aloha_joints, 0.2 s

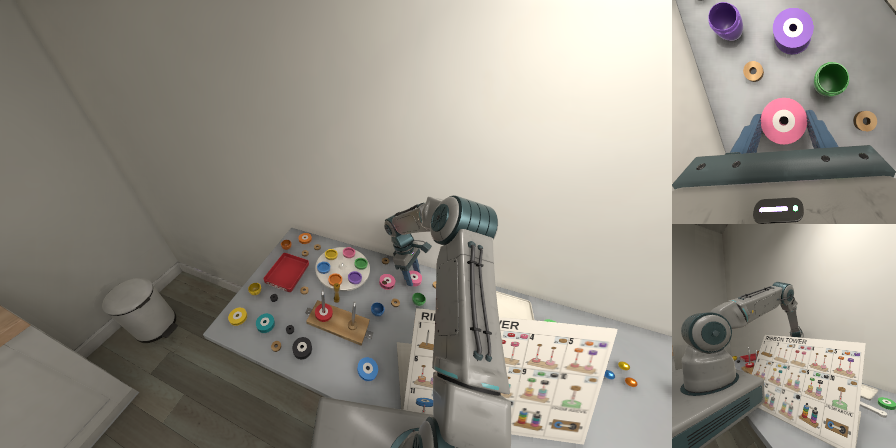R joints 8 61 19 79 -43 66 -30, 614 -46 35, -23 -39 -89, -87 49 1, 57. Torso joints 609. Base. Camera 8 161 780, 75 10 -65, 13 -99 0
[0.133, 1.066, 0.329, 1.379, -0.743, 1.159, -0.524, 0.51, 0.609, 0.000, 0.000, 0.000]

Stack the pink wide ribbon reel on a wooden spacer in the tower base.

[0.105, 0.977, 0.344, 1.471, -0.679, 1.189, -0.421, 0.43, 0.609, 0.000, 0.000, 0.000]
